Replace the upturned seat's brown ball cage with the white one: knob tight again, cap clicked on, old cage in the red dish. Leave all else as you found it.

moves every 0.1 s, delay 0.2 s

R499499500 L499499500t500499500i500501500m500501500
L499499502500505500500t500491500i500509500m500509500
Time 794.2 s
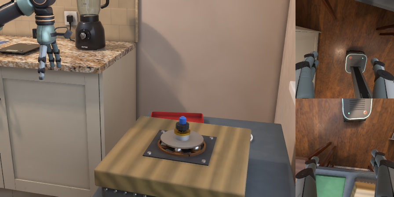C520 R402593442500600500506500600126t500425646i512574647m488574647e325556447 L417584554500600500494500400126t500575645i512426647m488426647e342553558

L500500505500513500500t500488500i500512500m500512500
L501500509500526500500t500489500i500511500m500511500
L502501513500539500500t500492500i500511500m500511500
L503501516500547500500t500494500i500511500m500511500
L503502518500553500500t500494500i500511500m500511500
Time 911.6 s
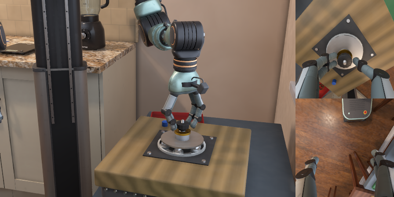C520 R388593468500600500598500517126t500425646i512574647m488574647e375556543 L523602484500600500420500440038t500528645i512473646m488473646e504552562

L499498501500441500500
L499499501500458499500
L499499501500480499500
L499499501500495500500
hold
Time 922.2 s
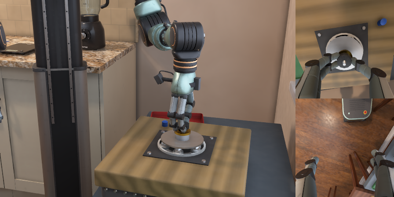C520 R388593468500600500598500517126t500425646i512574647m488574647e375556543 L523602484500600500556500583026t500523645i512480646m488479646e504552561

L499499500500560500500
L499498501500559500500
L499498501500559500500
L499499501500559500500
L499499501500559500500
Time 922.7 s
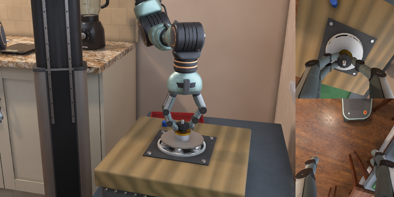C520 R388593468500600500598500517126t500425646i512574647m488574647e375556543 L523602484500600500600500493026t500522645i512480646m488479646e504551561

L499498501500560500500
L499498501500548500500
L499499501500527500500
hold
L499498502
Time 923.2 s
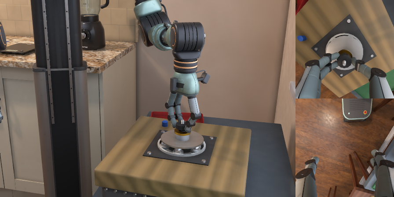C520 R388593468500600500598500517126t500425646i512574647m488574647e375556544 L523603484500600501548501412026t500522645i512480646m488479646e504551561

hold
hold
L499498502500499499500t500488497i500508498m500508498
L499498502500497499500t500499500i500501500m500501500
L499499502500493500500t500501500i500499500m500499500
L499499501500485500500t500502500i500497500m500497500
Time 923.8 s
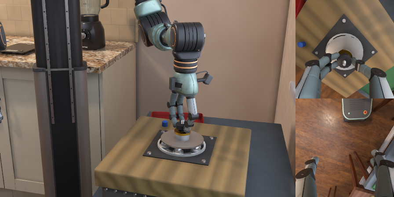C520 R388593468500600500598500517126t500425646i512574647m488574647e375556544 L523603484500600501542500409026t500523645i512479646m488479646e504552561

L499499501500468500500t500502500i500496500m500496500
L499499501499452500500t500502499m500497500
L500499501499442500500
L500499501500440500500
L499498501500440500500i500499500m500499500
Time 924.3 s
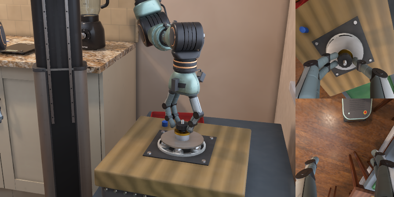C520 R388593468500600500598500517126t500425646i512574647m488574647e375556544 L523603484500600500576500435034t500527646i512476646m488475646e504552561

L499498501500441500500i500498500
L499499501500439500500m500499500
L500499501500439500500t500501500
L499499500500440500500
L499499500500441500500
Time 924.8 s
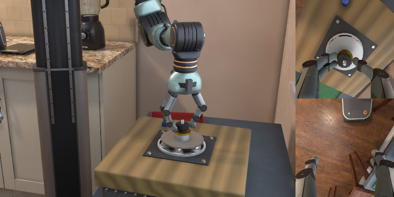C520 R388593468500600500598500517126t500425646i512574647m488574647e375556544 L523602484500600500594500534037t500527645i512474646m488474646e504552561

L499499501500440500500
L499499501500440500500
L500499501500440500500
L499499501500440500500
L499498501500450499500
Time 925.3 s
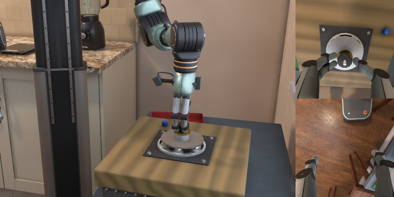C520 R388593468500600500598500517126t500425646i512574647m488574647e375556543 L523603484499600500517500599038t500528645i512473646m488474646e504551561

L499498501500471500500
L499499501499489500500
L500499501
hold
hold
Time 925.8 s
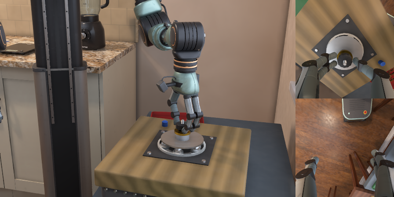C520 R388593468500600500598500517126t500425646i512574647m488574647e375556543 L523602484500600500450500586038t500528645i512473646m488474646e505552562

L499499501500501500500t500499500i500502500m500502500
L499499501500502500500t500496500i500504500m500504500
L499499501500503500500i500504500
L499499501500503500500i500504500m500504500
L500499501500504500500t500502500i500504500m500504500
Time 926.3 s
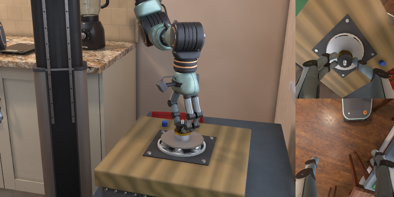C520 R388593468500600500598500517126t500425646i512574647m488574647e375556543 L523602484500600500451500587033t500526645i512476646m488476646e505552562

L500499501500505500500i500504500m500504500
L500499501500510500500i500505500m500499500
L499499501500518500500t500492498i500505498m500505498
L499499502500533500500t500475491i500517493m500517493
L498498502500546500500t500465484i500527488m500526489
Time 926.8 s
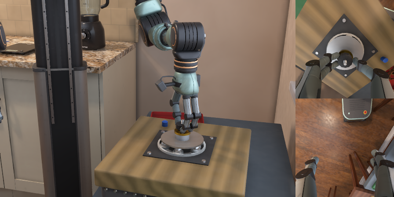C520 R388593468500600500598500517126t500425646i512574647m488574647e375556543 L523603484499600500463500593031t500527645i512479647m488479646e505551562

L499498501500553500500t500472488i500523491m500522492
L499498501500553500500m500521492
L499498501500553500500
L499498501500554500500t500474488
L499498501500555500500
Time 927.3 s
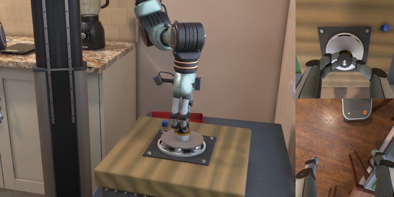C520 R388593468500600500598500517126t500425646i512574647m488574647e375556544 L523603484499600500542500591026t500523644i512480646m488481646e505551561

L499498501500553500500
L499498501500548500500
L499498502499541499500
L499498502499533499500
L499498502500524500500t500472487i500524490m500523491
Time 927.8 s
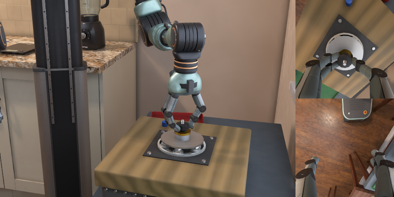C520 R388593468500600500598500517126t500425646i512574647m488574647e375556544 L523603484499600501597501523026t500523644i512480646m488481646e504551561

L499498502501513500500t500468484i500527488m500526489
Lt500465481i500530486m500528487
Lt500464480i500531485m500530486
hold
L499498502500501500500
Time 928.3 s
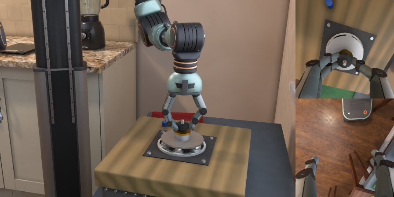C520 R388593468500600500598500517126t500425646i512574647m488574647e375556544 L523603484500600501600500494025t500523644i512480646m488481646e504552561

L499498502500506500500
L499498502500511500500
L499498502500514500500
L499498502500514500500
L499498502500510499500
hold
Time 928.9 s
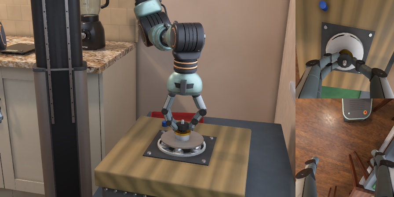C520 R388593468500600500598500517126t500425646i512574647m488574647e375556544 L523603484499600501598501480025t500523644i512480646m488481646e504551561

hold
Lt500471486i500524490m500522491
L500498502500500500500t500490497i500509498m500508498
Lt500501500i500499500m500499500
Lt500502500i500498500m500498500
Lt500503500i500497500m500497500
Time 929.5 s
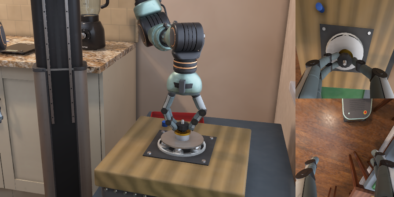C520 R388593468500600500598500517126t500425646i512574647m488574647e375556544 L523603484500600500597500475027t500524644i512479647m488481646e504552561

L500499502500500500500
hold
L499497501t500499500
L499490501t500498499m500500499
L499482501500501500500t500498500
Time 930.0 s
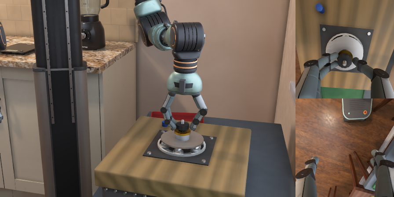C520 R388593468500600500598500517126t500425646i512574647m488574647e375556544 L523603484500600501597500475034t500527645i512476647m488477646e504551561

L499475503
L498474506500499500500i500498499m500498500
L495483516500494500500t500501501i500497500m500497501
L492493528500490500500t500502501m500497501
L488503541500486500500
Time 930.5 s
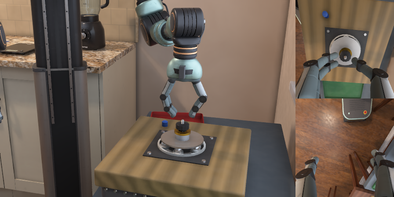C520 R388593468500600500598500517126t500425646i512574647m488574647e375556543 L522593486500600500597500476033t500525645i512475646m488476645e506551562

L487508548500483500500
L486514550500481500500t500501500m500499500
L487516547500482500500
L489515539500485501500
L490512532500488501500
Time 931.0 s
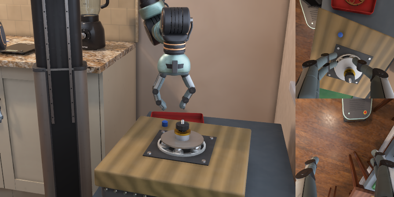C520 R388593468500600500598500517126t500425646i512574647m488574647e375556543 L517597507500600500600500503037t500527645i512473647m488474646e509554582

L493509522500491500500
L495505514500495500500
hold
L499499503501499500500
L500499501
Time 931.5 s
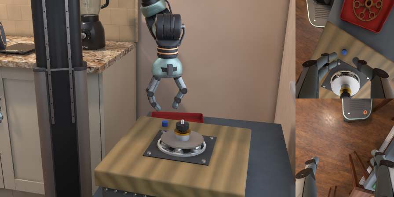C520 R388593468500600500598500517126t500425646i512574647m488574647e375556543 L513602520500600500598500520037t500528645i512473647m488473646e510553598

L500499501500500500500
hold
L499499501
hold
hold
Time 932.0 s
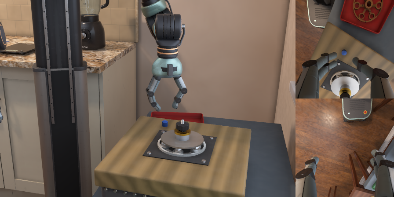C520 R388593468500600500598500517126t500425646i512574647m488574647e375556543 L513602520500600500598500520037t500528645i512473647m488473646e511553599

L499508501t500496500i500504500m500504500
L499517501t500495500i500505500
L499525501t500495500i500505500m500504500
L500527501t500496500i500504500m500504500
L499522501t500496499i500503499
L499513501t500487495i500510497m500510497
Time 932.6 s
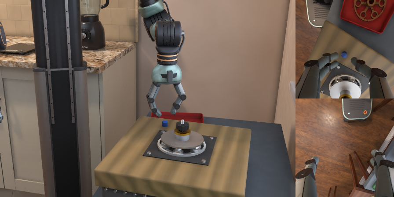C520 R388593468500600500598500517126t500425646i512574647m488574647e375556543 L513608520500600500598500520029t500523645i512478647m488477646e508554599

L499506501t500497499i500503499m500502499
Lt500492497i500507498m500506498
Lt500506503i500496502m500497502
hold
Li500500502m500500502
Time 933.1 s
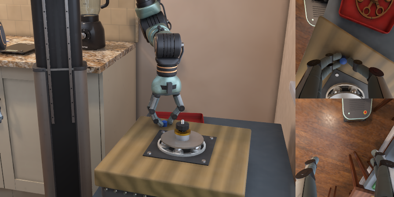C520 R388593468500600500598500517126t500425646i512574647m488574647e375556543 L513615520500600500598500520013t500515643i512485645m488484645e504555599

Lt500502501i500504501m500504501
Li500505500m500505500
Li500506500m500506500
Lt500496499i500503499m500503499
Lt500491497i500506498m500505498
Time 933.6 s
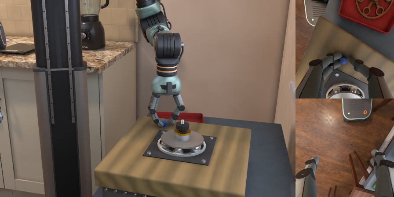C520 R388593468500600500598500517126t500425646i512574647m488574647e375556543 L513615520500600500598500520018t500520646i512485647m488485647e504555599

Lt500486495i500509496m500508496
Lt500488496m500508497
L499498501i500508497m500509497
L499491501500499500500
L500483500
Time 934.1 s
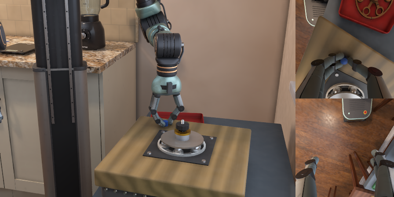C520 R388593468500600500598500517126t500425646i512574647m488574647e375556543 L513615520500600500598500520007t500514644i512490646m488489646e504555599

L501471496500498500500
L502464490500497500500
L506466479500496500500
L509472467500496500500
L512478458500496500500
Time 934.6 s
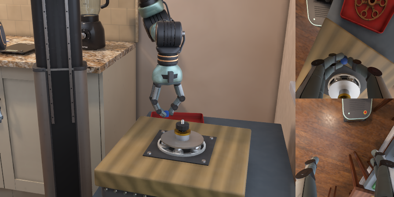C520 R388593468500600500598500517126t500425646i512574647m488574647e375556543 L514605518500600500597500523007t500514644i512491646m488489646e509554597

L512482454500496500500
L512487456500496500500
L512490458
L510494466
L507497472
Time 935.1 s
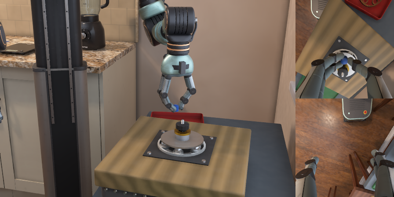C520 R388593468500600500598500517126t500425646i512574647m488574647e375556543 L520594497499600501595501530007t500514644i512491646m488489646e509553574

L504502484
L502504493
L500503499
hold
hold
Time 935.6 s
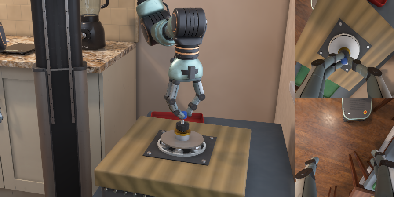C520 R388593468500600500598500517126t500425646i512574647m488574647e375556544 L523594484499600501595500531007t500514644i512491646m488489646e507550561

hold
hold
L499499501500499500500
L498500501
L498501501
L499503501
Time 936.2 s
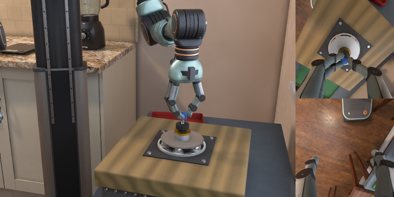C520 R388593468500600500598500517126t500425646i512574647m488574647e375556544 L523595484500600500595500531007t500514644i512491646m488489646e506551561

L500504501
L499505501
L499505501
L499505501
L500503501
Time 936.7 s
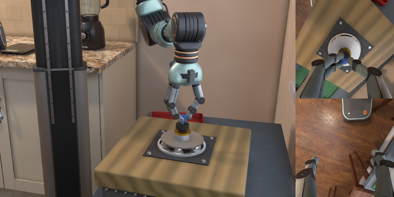C520 R388593468500600500598500517126t500425646i512574647m488574647e375556543 L523597484499600500595500531007t500514644i512491646m488489646e506551561

L499499501
hold
hold
L500499501
hold
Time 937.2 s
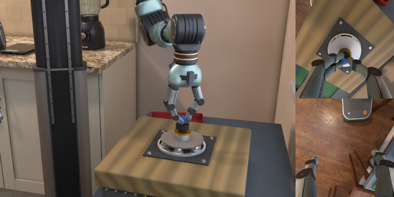C520 R388593468500600500598500517126t500425646i512574647m488574647e375556543 L523598484500600500595500531007t500514645i512491646m488489646e506551561

hold
Li500506497m500509496
Lt500495498i500503499m500504498
Lt500501500i500499500m500499500
Lt500502500i500499500m500498500
Lt500503500i500497500m500497500
L499500501500499500500t500504500i500496500m500496500
hold
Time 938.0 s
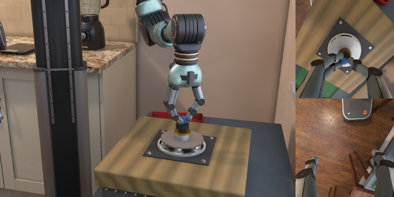C520 R388593468500600500598500517126t500425646i512574647m488574647e375556543 L523598484499600500595500531010t500516645i512489646m488488646e506551561

L499499501t500501500i500495500m500496500
L500497501i500496500
L500491501t500500501i500496501
L499484501500501499500t500501501m500498501
L494483499
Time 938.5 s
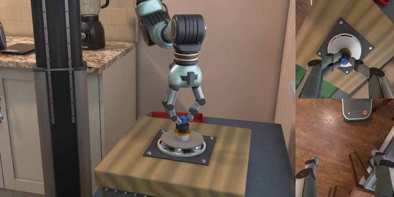C520 R388593468500600500598500517126t500425646i512574647m488574647e375556543 L523598484499600500595500532019t500519645i512484646m488483646e506551561

L489488497500501500500
L487493497
L488497497
L492499498
L497499500
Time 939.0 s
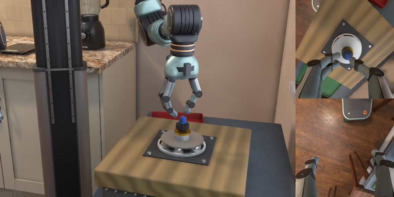C520 R388593468500600500598500517126t500425646i512574647m488574647e375556544 L520592483500600500595500531022t500520646i512482647m488481647e504551559

hold
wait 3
L499499502
hold
hold
hold
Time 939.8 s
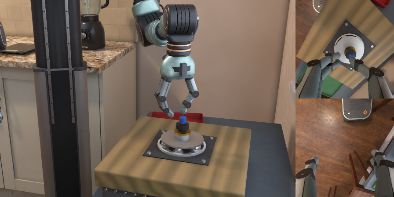C520 R388593468500600500598500517126t500425646i512574647m488574647e375556544 L518592483500600500595500531022t500520646i512482647m488481647e503551559

L499503501
L499506500
L499507500
L499506500
L499509501
L499511501
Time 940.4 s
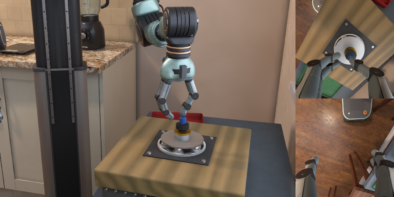C520 R388593468500600500598500517126t500425646i512574647m488574647e375556543 L518593483500600501595500531021t500520645i512482647m488481647e502551559

L499513500
L499514500
L498514500t500503502
hold
Lt500504503
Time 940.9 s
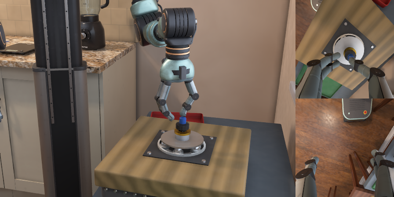C520 R387593469500600500598500517126t500425646i512574647m488574647e375556543 L518594483502600500595498531020t500518644i512482647m488481647e501551559

hold
L499512500t500509504i500494500m500495500
L499504500t500520503i500486500m500487500
L500494501t500529502i500482500m500482500
L508481505t500530501i500486500
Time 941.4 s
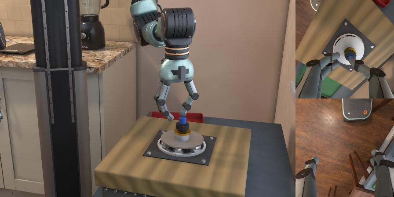C520 R387593468500600500598500517126t500425646i512574647m488574647e375556543 L518594483502600500595498531025t500520644i512479647m488478647e501552558

L516470511t500512499
L526469522t500497499
L534476529t500492500
L536482529
L532486523
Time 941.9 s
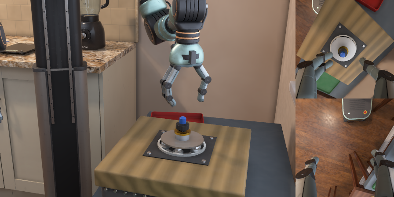C520 R388593468500600500598500517126t500425646i512574647m488574647e375556543 L526584488500600500595500531064t500544646i512463647m488462647e510549562

L523490516t500498500
L513493509
L504496505
hold
hold
